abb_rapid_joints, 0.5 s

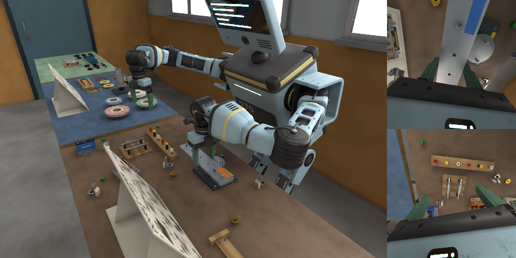R joints 132 52 -92 93 -79 101 -157, 521 -317 229, 0 0 -100, -33 94 0, 110. L joints 111 33 -82 110 89 -97 -13, 454 118 129, 1 1 -100, -100 0 -1, 58. Torso joints 427. Base. Camera 894 831 701, -43 -77 -47, -86 50 -3
T_ROB_R: MoveAbsJ [131.6,52.1,-92.4,93.0,-78.7,100.5,-157.5], vmax, fine, tool0;
T_ROB_R: g_MoveTo 110.0;
T_ROB_L: MoveAbsJ [111.3,32.7,-81.6,110.0,89.1,-97.5,-13.0], vmax, fine, tool0;
T_ROB_L: g_MoveTo 57.8;
Set_torso [426.5];
Set_base [0.0,0.0,0.0];

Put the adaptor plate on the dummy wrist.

T_ROB_L: MoveAbsJ [111.1,26.7,-82.5,109.2,88.5,-96.3,-7.8], vmax, fine, tool0;
T_ROB_L: g_MoveTo 47.9;
Set_base [-0.1,-0.1,0.0];
